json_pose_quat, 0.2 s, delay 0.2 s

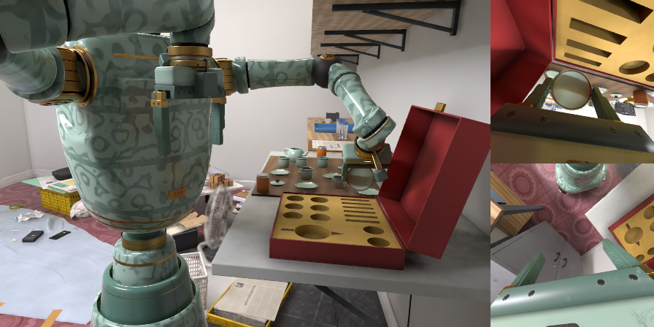R 384 -156 260, 0 0 -100, 0 100 0, 110. L 482 366 107, -32 59 -74, -86 -51 -4, 74. Base. Camera 823 -562 362, -61 76 -23, 78 63 1
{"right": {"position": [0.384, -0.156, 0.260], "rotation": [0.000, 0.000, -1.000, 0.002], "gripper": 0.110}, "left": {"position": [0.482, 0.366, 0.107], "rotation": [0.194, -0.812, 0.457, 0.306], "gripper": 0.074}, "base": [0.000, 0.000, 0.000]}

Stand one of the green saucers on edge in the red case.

{"right": {"position": [0.383, -0.156, 0.260], "rotation": [0.000, 0.000, -1.000, 0.001]}, "left": {"position": [0.489, 0.347, 0.100], "rotation": [0.195, -0.794, 0.474, 0.326], "gripper": 0.064}}
